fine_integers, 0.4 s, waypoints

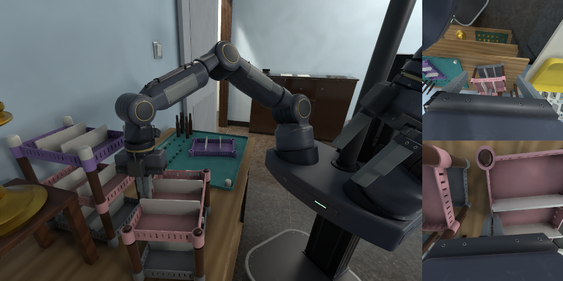R 639 -129 923, 6 11 -99, -85 52 1, 2. L 337 157 1103, 29 -29 -91, 71 70 0, 110. Base. Camera 683 299 1273, -43 -79 -43, -88 48 0
63904,-12907,92289,-14788,26478,1063,231,33666,15724,110346,10569,25320,-2299,11000,0,0,0

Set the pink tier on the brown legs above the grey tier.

63846,-12925,91324,-14796,26493,1126,0,33668,15740,110346,10570,25316,-2288,11000,2,4,4
